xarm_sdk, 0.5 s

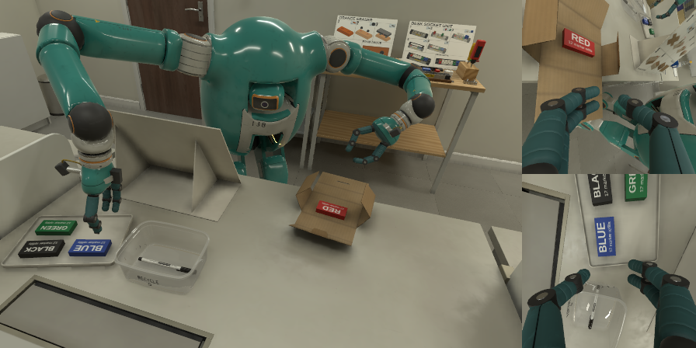R 421 -506 859, -3 -13 -99, -95 31 -1, 54, tips 0 -36 146, 12 35 147, -12 35 146. L 349 198 877, -7 -79 -61, -56 -48 68, 26, tips 0 22 146, 12 -21 146, -12 -21 146. Base. Camera 1037 -358 1345, -78 29 -56, 32 95 4
right.set_servo_cartesian([421.0, -506.4, 859.1, -179.5, -7.5, -108.4])
right.set_gripper_position(362)
right.move_thumb(0.0, -36.0, 145.5)
right.move_index(11.5, 35.0, 146.8)
right.move_middle(-11.5, 34.6, 146.3)
left.set_servo_cartesian([349.1, 197.8, 876.6, 131.8, -23.9, -25.0])
left.set_gripper_position(174)
left.move_thumb(0.0, 21.7, 145.6)
left.move_index(11.5, -21.1, 146.4)
left.move_middle(-11.5, -21.2, 146.4)
base.move(0.0, 0.0, 0.0)

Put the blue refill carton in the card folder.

right.set_servo_cartesian([411.5, -556.3, 830.4, -179.1, -7.6, -106.7])
right.set_gripper_position(363)
right.move_thumb(0.0, -35.8, 145.5)
right.move_index(11.5, 35.3, 146.9)
right.move_middle(-11.5, 34.9, 146.3)
left.set_servo_cartesian([349.3, 197.6, 876.5, 131.8, -23.9, -25.0])
left.set_gripper_position(175)
left.move_thumb(0.0, 21.6, 145.5)
left.move_index(11.5, -21.4, 146.5)
left.move_middle(-11.5, -21.5, 146.5)
base.move(0.0, 0.2, 0.0)
